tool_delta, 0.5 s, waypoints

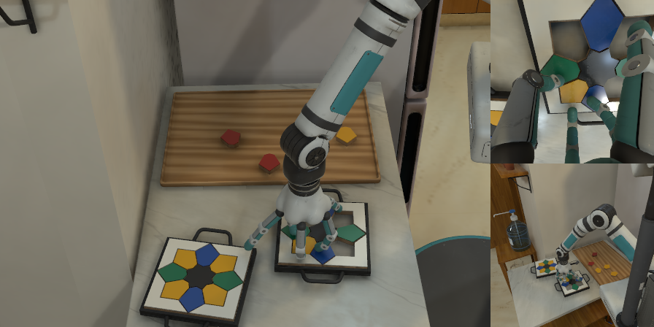R 69 1096 981, 0 100 0, 46 0 -89, 51, tips 0 -33 147, 105 -34 136, 20 27 147, -19 27 147, -105 -34 136. Base. Camera 1138, -3 67 74, 100 4 0

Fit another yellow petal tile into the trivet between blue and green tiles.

R501499495500500500501t500500500i507497494m500501500r500501500l492497494 B500500500
